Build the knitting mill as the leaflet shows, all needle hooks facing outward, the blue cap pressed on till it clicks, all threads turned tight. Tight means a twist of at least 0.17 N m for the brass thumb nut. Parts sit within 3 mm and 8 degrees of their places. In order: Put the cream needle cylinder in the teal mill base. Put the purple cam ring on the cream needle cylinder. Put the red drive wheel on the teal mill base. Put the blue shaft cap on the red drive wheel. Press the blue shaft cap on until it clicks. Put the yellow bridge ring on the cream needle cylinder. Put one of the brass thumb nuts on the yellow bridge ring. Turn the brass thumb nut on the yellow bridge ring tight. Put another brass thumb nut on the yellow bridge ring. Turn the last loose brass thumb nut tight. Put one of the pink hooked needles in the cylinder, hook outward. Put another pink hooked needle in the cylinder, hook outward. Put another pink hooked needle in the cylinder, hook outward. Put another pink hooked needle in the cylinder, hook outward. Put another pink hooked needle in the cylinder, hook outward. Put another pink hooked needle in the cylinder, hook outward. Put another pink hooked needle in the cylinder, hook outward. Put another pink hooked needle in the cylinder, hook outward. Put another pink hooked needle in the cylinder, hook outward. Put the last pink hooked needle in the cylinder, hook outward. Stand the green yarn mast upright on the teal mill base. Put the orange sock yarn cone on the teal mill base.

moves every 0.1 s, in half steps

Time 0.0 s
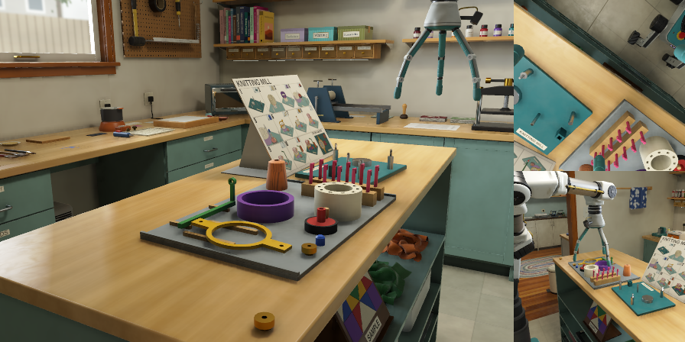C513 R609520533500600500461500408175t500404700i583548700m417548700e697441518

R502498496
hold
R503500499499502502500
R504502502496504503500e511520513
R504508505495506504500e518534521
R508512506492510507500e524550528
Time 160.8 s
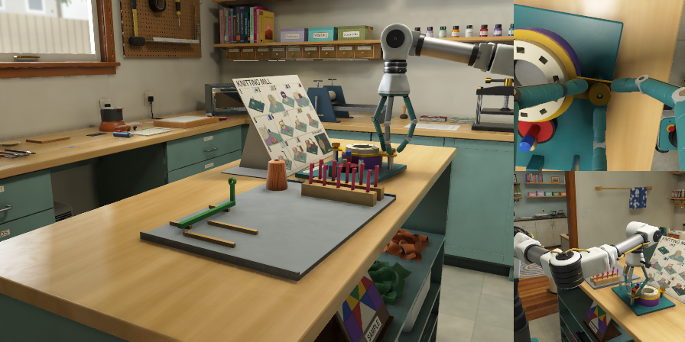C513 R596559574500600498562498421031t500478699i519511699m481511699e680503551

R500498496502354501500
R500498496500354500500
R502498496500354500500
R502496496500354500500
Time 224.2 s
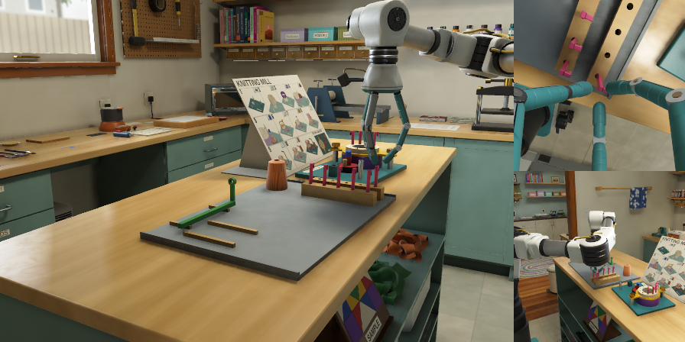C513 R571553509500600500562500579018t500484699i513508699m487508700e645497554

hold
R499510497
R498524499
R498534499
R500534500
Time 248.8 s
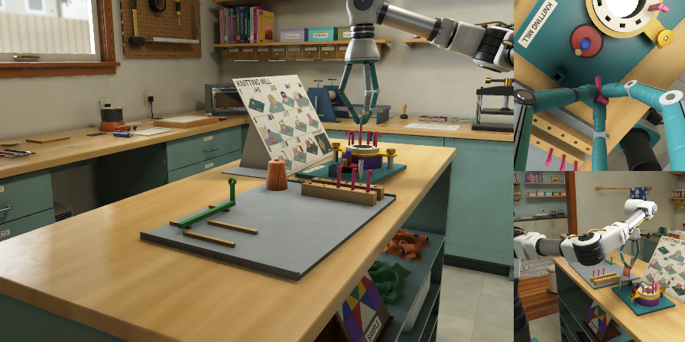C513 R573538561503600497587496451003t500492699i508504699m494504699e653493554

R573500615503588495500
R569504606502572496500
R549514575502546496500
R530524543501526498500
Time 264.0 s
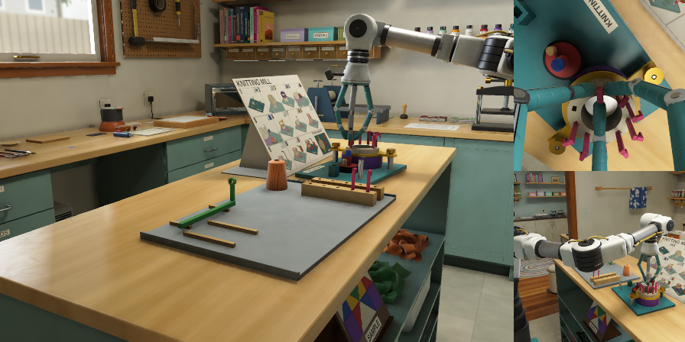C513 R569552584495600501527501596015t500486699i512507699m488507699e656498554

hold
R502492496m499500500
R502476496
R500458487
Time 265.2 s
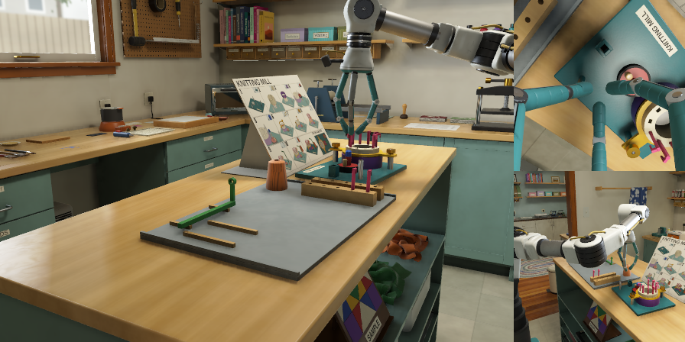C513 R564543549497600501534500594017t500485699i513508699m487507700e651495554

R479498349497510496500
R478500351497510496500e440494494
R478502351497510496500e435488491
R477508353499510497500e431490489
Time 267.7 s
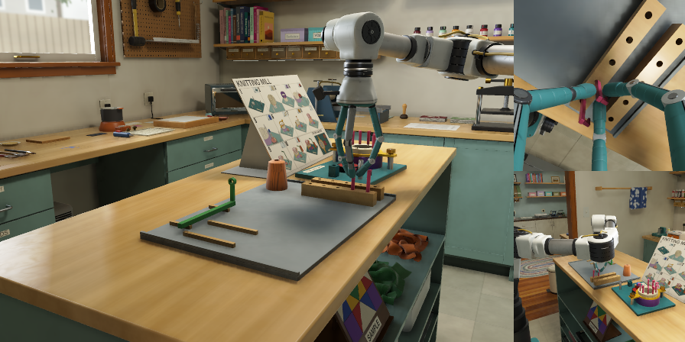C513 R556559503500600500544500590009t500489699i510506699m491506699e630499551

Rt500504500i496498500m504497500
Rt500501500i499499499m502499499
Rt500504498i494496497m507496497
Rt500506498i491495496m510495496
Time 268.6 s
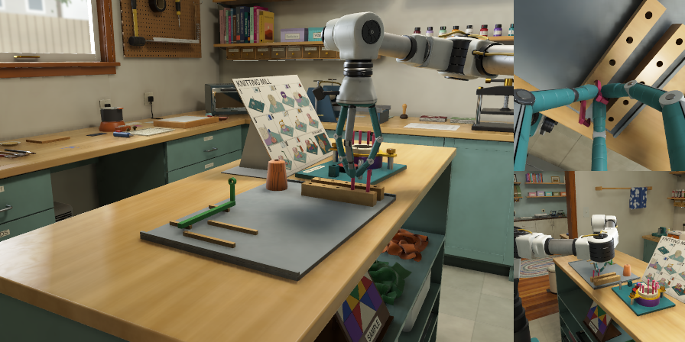C513 R556559503500600500544500590003t500492699i507504699m493504699e630499551

R501454498502504501500
R503420506500520500500
R508398520500540500500
R516398551500568500500
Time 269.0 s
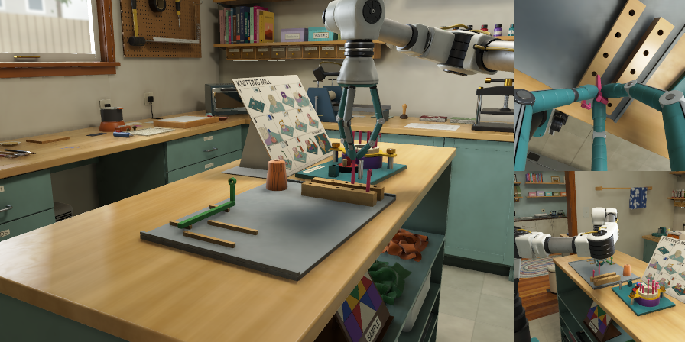C513 R557547505500600500555500583003t500492699i507504699m493504699e630495551

R526416581500590500500e560470511
R531444600498604499500
R533468605498610499500
R532484603498612499500
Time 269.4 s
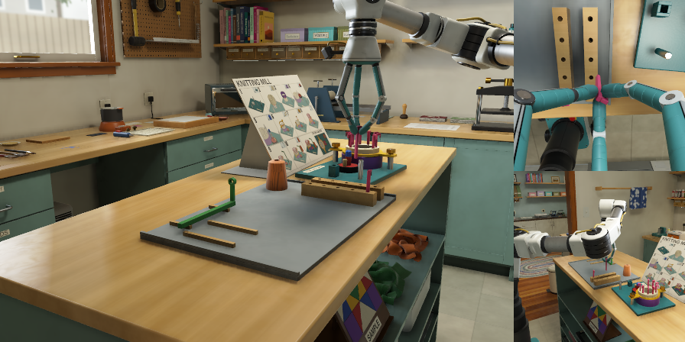C513 R562538521500600499592501540003t500492699i507504699m493504699e639491553

R530494599501612498500
R529496596501612498500
R528496593501612498500
R529498592499612497500
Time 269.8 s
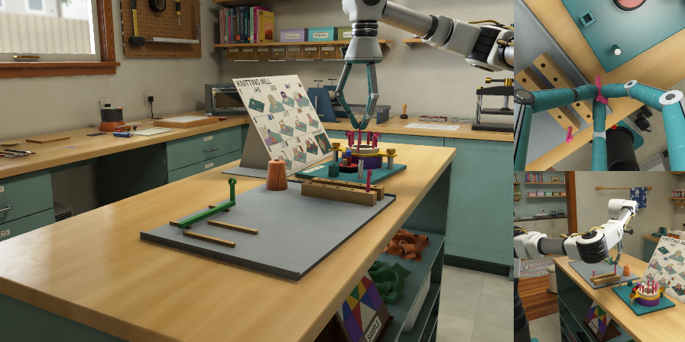C513 R566538537500600498597500477003t500492699i507504699m493504699e649493554

R528498593499612497500
R530498594500612496500
R530498599500612496500
R533498605500612496500e531500501
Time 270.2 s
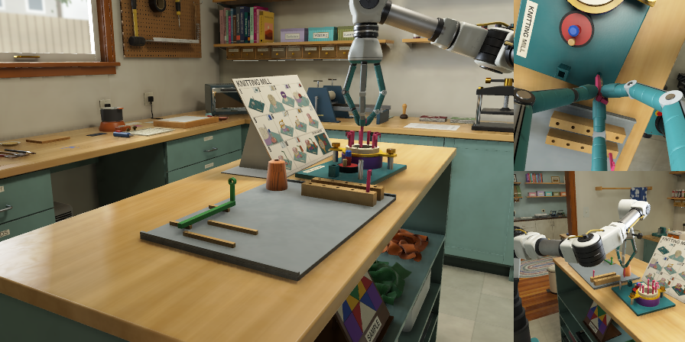C513 R571538554500600497565497424003t500492699i507504699m493504699e654494554

R534498612500610496500e530498500
R537498616500602496500
R536502613502590496500
R527514586501564498500
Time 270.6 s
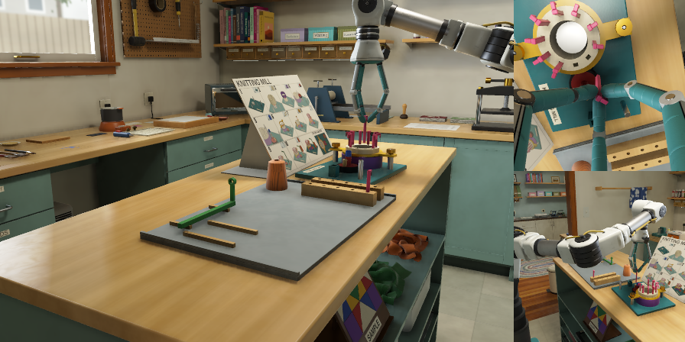C513 R577538573501600496513496401003t500492699i507504699m493504699e658493554

R518524552503538499500
R508520520
R503510504
hold
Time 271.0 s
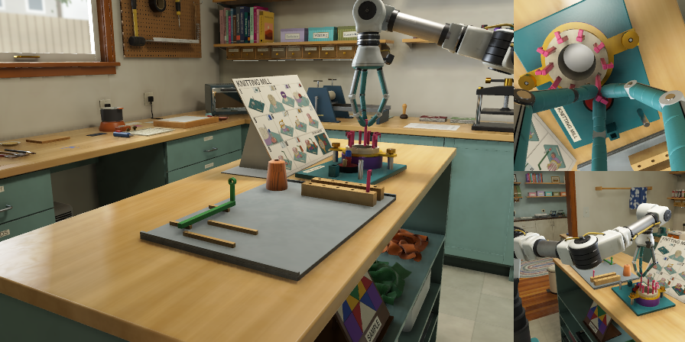C513 R578542577501600497502497400003t500492699i507504699m493504699e659494554

hold
hold
R502500496500498500500
R504502493500496500500
R504504493
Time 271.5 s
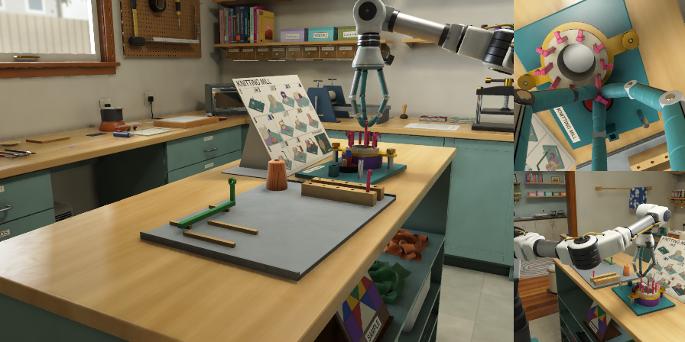C513 R578542577501600497503497400003t500492699i507504699m493504699e660495554

R504506493
R502506496501498503500
R502506496
R502506496
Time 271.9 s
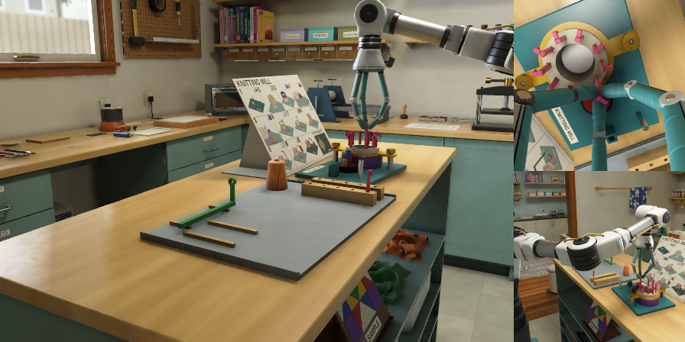C513 R579544577500600497504497400003t500492699i507504699m493504699e661495554

R500508496500500500500
R499510497
R499510497
R502510496
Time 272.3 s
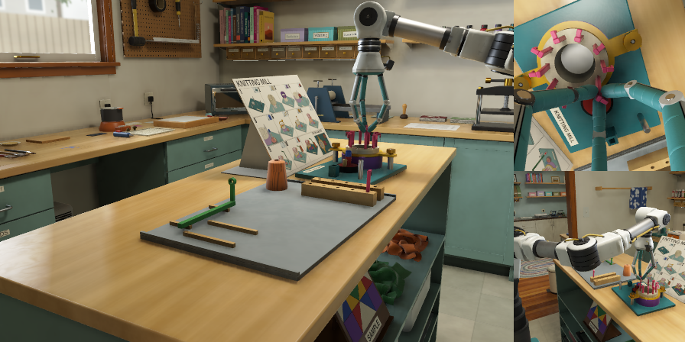C513 R578546577500600497504497400003t500492699i507504699m493504699e661496554

R502510496
R502512496
R502512496
R502512496
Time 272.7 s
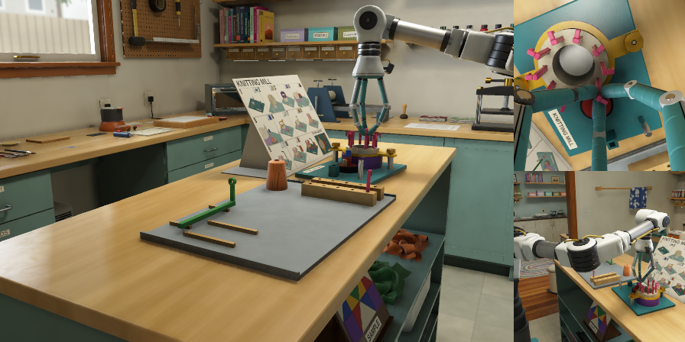C513 R579548577500600497504497400003t500492699i507504699m493504699e662496554

R502510496
R501510498
R501510498500502500500
R501512498
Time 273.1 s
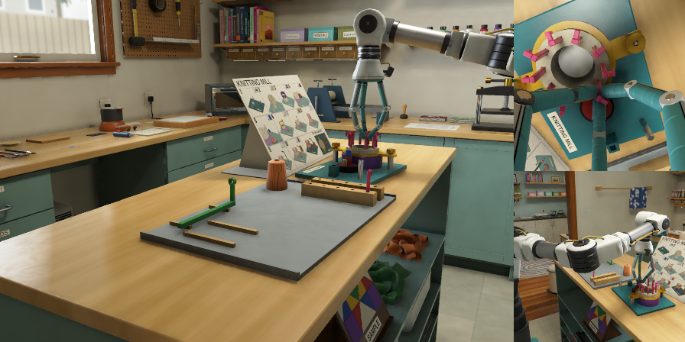C513 R579550577500600497504497400003t500492699i507504699m493504699e662497554

R502512496
R502510496
hold
hold
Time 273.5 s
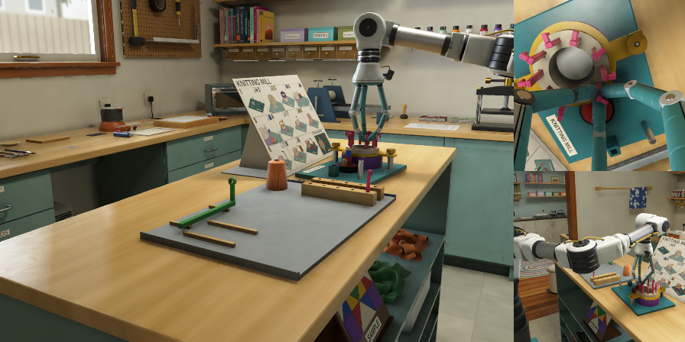C513 R579552577500600497504497400004t500492699i508504699m493504699e662497554

hold
Rt500504498i494496498m505496498
Rt500501499i498499499m502499499
Rt500499500i501500500m499500500
Rt500499500i501501500m499501500
Rt500498500i502501500m499501500
Rt500498500i502501500m498501500
Rt500496500i504502500m495503500
hold
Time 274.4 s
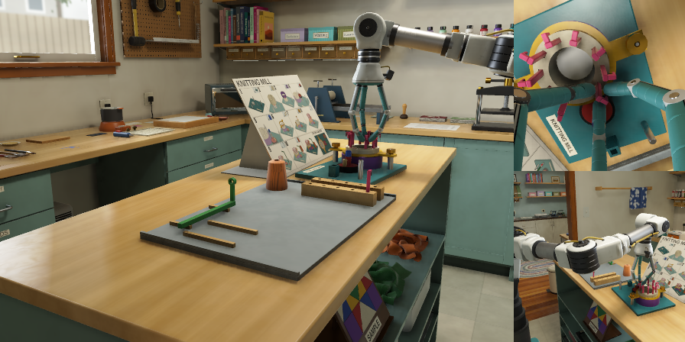C513 R579552577500600497504497400013t500487699i512507699m489506699e662497554

Rt500497501
Ri501501500
R500494496
R501474494
R498456483500498500500
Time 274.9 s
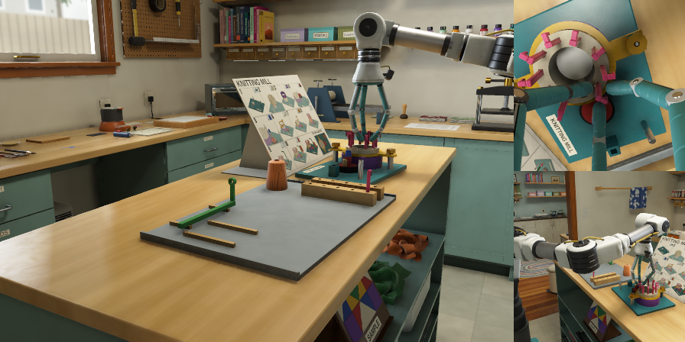C513 R579552577500600497504497400017t500485700i513508699m487508700e662497554

R490446445502494501500
R482450400502488501500
R475466361502480501500
R474478342500476500500e481492501
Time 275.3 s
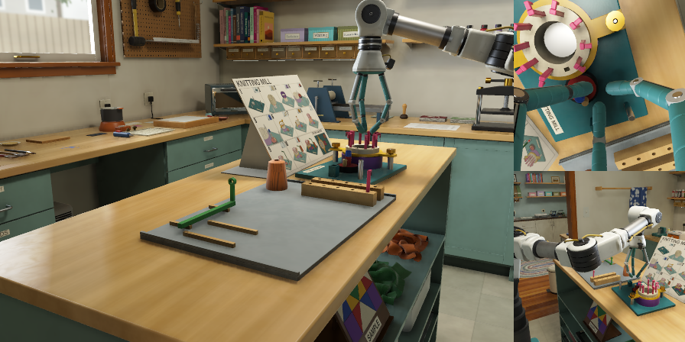C513 R576544565500600498509498400017t500485700i513508699m487508700e661496554

R473490335500472500500e475492500
R471496334500472500500e462490500
R471498334500470500500e453490500
R471498334500470500500
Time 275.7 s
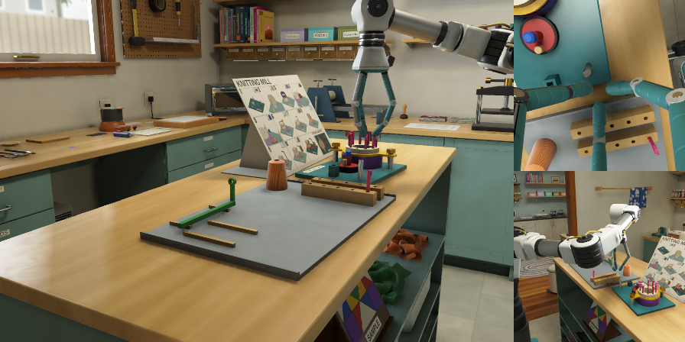C513 R572543542500600499523499403017t500485700i513508699m487508700e655494554

R473500335500470500500
R473504335500472500500
R474518342500474500500
R477534357500478500500
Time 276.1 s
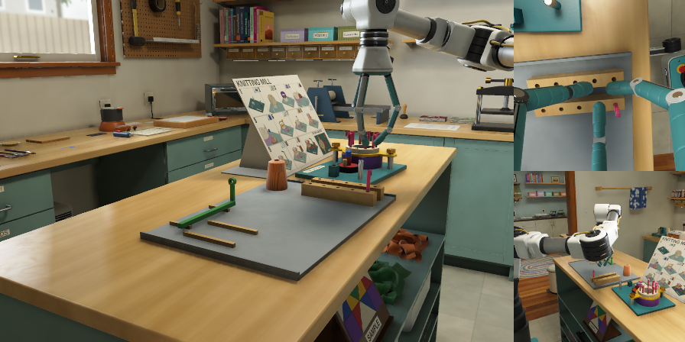C513 R566544512500600500540500408017t500485700i513508699m487508700e641492553

R485546395499484502500
R492550437e473512495
R499536472
hold
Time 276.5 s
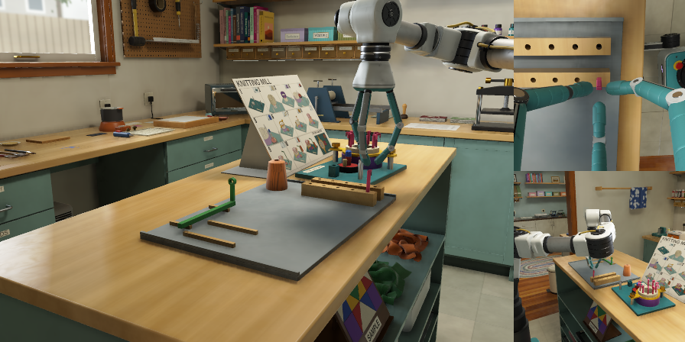C513 R564552499500600500546500411017t500485700i513508699m487508700e633494552

hold
hold
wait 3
R499498497
hold
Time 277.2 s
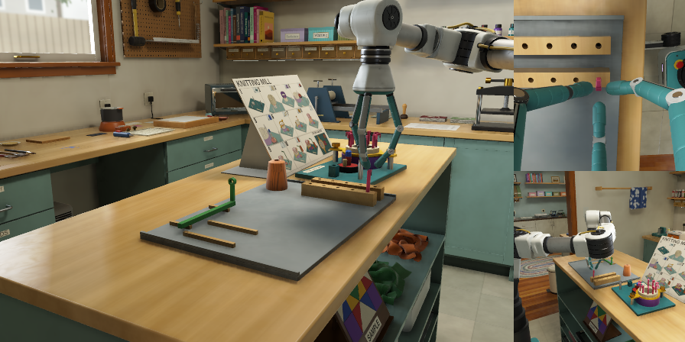C513 R564553498500600499546500411017t500485700i513508699m487508700e633494552

hold
R501512498501498498500
R501524498
R500534500
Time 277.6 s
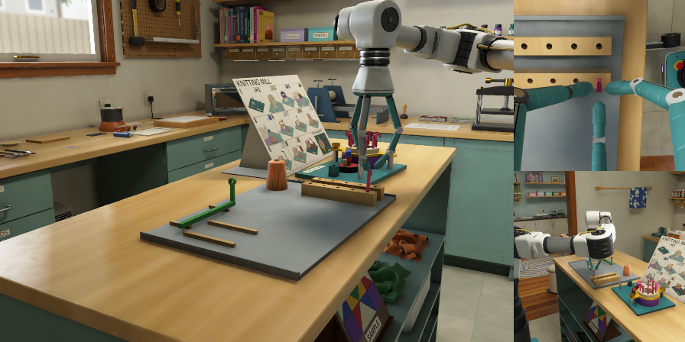C513 R564555499500600500547500412017t500485700i513508699m487508700e633495552

R500534500
R503522499
hold
R502502496
